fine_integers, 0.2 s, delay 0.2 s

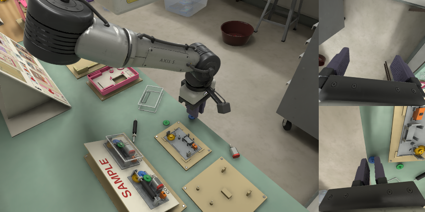R 461 -132 46, 0 0 -100, 10 -99 0, 15. L 625 384 253, 0 0 -100, 0 -100 0, 94. Camera 786 -500 571, -56 41 -72, 62 79 -3
46091,-13162,4588,31367,1592,8,1476,62516,38397,25293,31415,9,-5,9400

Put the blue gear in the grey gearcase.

46135,-13203,3397,31369,1562,16,1476,62526,38396,25291,31413,10,-3,9400
